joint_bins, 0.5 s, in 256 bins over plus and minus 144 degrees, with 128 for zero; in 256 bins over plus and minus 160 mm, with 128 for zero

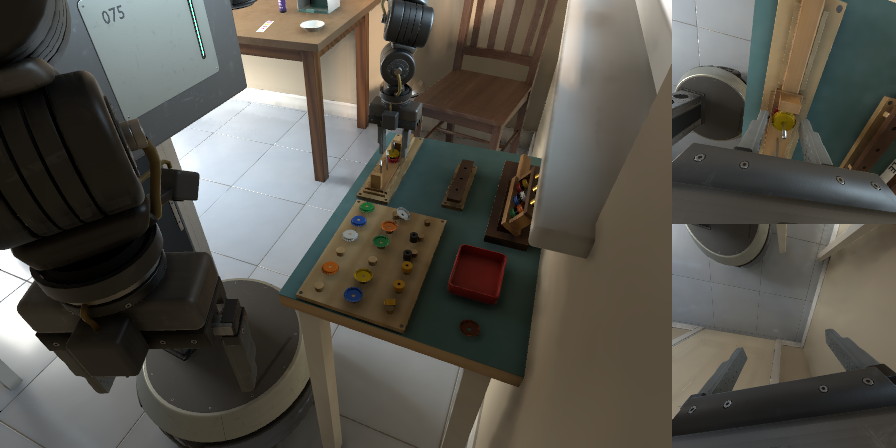R joints 132 46 -126 110 -77 24 -150, 480 -370 272, 0 0 -100, 88 47 0, 110. L joints 96 57 -122 127 -66 -13 70, 375 367 41, 0 0 -100, 100 8 0, 43. Torso joints 690. Camera 696 -455 588, -39 64 -66, 88 48 -5

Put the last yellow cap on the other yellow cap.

128 128 128 128 128 128 128 255 134 123 129 132 125 133 136 101 129
